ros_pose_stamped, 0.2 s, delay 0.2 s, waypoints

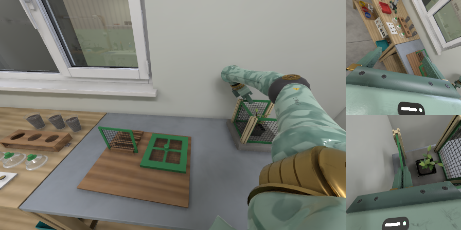R 326 -791 188, -51 -47 -72, -68 74 0, 3. L 302 364 425, 84 -22 -50, 1 -91 42, 110. Base. Head -42 35. Camera 168 -60 523, 60 -55 -58, -67 -74 0
right_pose: {position: {x: 0.3257, y: -0.7909, z: 0.1878}, orientation: {x: 0.336, y: -0.864, z: 0.136, w: 0.350}}
right_gripper: {position: 0.0031}
left_pose: {position: {x: 0.3025, y: 0.3639, z: 0.4246}, orientation: {x: 0.858, y: 0.109, z: 0.464, w: 0.188}}
left_gripper: {position: 0.1100}
base: {forward: 0.0000, left: 0.0000, turn_left: 0.000}
head: {pan: -0.740, tilt: 0.614}

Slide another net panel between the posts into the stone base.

right_pose: {position: {x: 0.3257, y: -0.7909, z: 0.1838}, orientation: {x: 0.338, y: -0.865, z: 0.130, w: 0.347}}
right_gripper: {position: 0.0000}
left_pose: {position: {x: 0.3022, y: 0.3644, z: 0.4244}, orientation: {x: 0.858, y: 0.109, z: 0.465, w: 0.188}}
base: {forward: -0.0003, left: -0.0006, turn_left: 0.001}
